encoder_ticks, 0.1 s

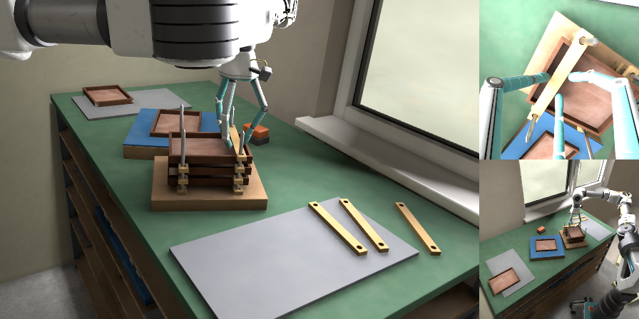R joints 65 103 -61 100 -84 88 65, 359 -563 925, 0 0 -100, -41 91 0, 37, tips 0 -25 199, 21 12 199, -21 13 199. Torso joints 297. Base. Camera -466 -757 1290, 88 19 -44, 25 -97 8
2783,3217,1351,3187,1089,3053,2787,37,0,-25,199,21,12,199,-21,13,199,297,0,0,2048

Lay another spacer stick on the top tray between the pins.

2789,3217,1370,3185,1092,3077,2786,40,0,-26,199,23,13,199,-23,13,199,297,0,0,2048
